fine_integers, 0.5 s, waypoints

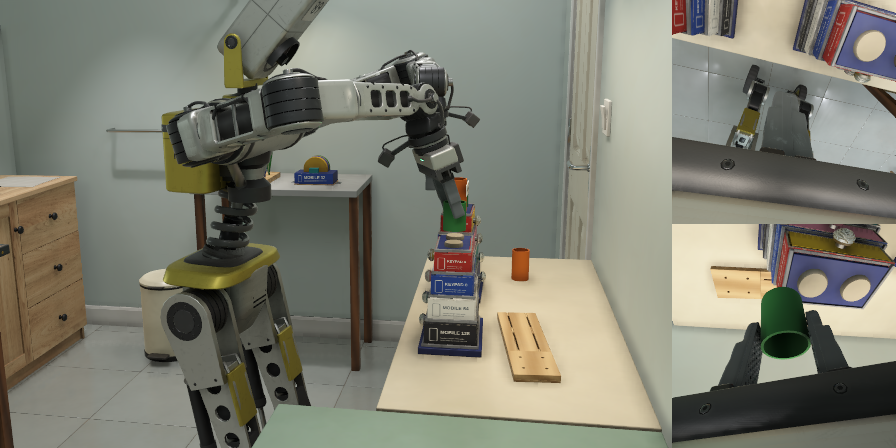R 484 -56 281, 29 19 -94, -55 84 0, 40. L 396 119 292, 1 0 -100, 18 -98 0, 0. Base. Camera 813 -1464 577, -36 91 -22, 93 37 -2
48412,-5623,28073,-8010,26856,1401,4039,39598,11886,29178,31276,2912,88,0,0,0,0

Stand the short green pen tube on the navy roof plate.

47578,-1868,26273,-9695,26350,1644,3849,39691,11837,29131,31301,3038,-71,45,25,12,3
